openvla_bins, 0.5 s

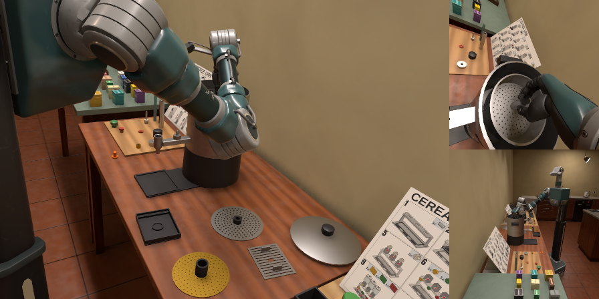R -20 -175 1135, -9 88 46, 14 -45 88, 12, tips 14 33 124, 23 59 125, 7 61 125, -10 43 56, -22 42 51. Base. Camera 656, 12 -89 -45

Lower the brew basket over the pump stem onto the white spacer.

128 131 130 128 128 128 28 127 115 132 129 132 129 128 136 132 128 128 128 128 128 128 128 128 128
